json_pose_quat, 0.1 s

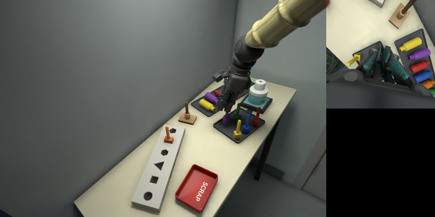R 784 -391 910, 21 15 -97, 54 -84 -1, 10. Camera 551 170 1397, 55 -55 -63, -77 -63 -13
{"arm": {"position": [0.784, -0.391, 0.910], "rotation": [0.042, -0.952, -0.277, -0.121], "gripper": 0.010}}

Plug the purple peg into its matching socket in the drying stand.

{"arm": {"position": [0.810, -0.365, 0.928], "rotation": [0.040, -0.958, -0.256, -0.121], "gripper": 0.000}}
